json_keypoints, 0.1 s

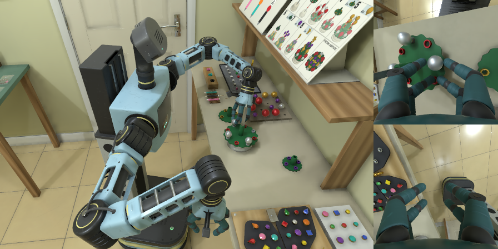R 336 -422 939, 0 0 -100, -100 -1 0, 36, tips 19 -26 131, 19 26 131, -19 26 131, -19 -26 131. L 423 141 861, -15 -45 -88, -27 88 -40, 31, tips 19 22 130, 19 -25 131, -19 -9 126, -19 10 126. Base. Camera 340 -765 1601, -13 74 -65, 98 17 0
{"right": {"points": [336.0, -421.4, 1059.4, 363.4, -421.5, 939.3, 307.7, -422.2, 939.5], "thumb": [18.6, -25.8, 130.9], "index": [18.6, 26.2, 131.0], "middle": [-18.6, 25.8, 130.9], "ring": [-18.6, -25.8, 130.8]}, "left": {"points": [440.7, 195.4, 967.0, 416.4, 163.6, 851.1, 430.0, 119.3, 871.5], "thumb": [19.2, 21.7, 129.6], "index": [18.6, -25.1, 131.5], "middle": [-18.6, -9.4, 126.5], "ring": [-18.6, 9.8, 126.5]}, "base": [0.0, 0.0, 0.000]}

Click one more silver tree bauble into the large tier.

{"right": {"points": [336.1, -421.2, 1059.3, 363.6, -421.4, 939.2, 307.6, -422.1, 939.4], "thumb": [18.6, -25.7, 130.9], "index": [18.6, 26.0, 131.0], "middle": [-18.6, 25.5, 131.1], "ring": [-18.6, -25.7, 130.9]}, "left": {"points": [440.0, 199.8, 975.5, 414.6, 171.7, 857.9, 430.5, 119.8, 881.8], "thumb": [18.2, 27.8, 130.6], "index": [18.6, -27.1, 131.5], "middle": [-18.6, -24.4, 130.5], "ring": [-18.6, 23.8, 130.5]}, "base": [0.0, 0.1, 0.000]}
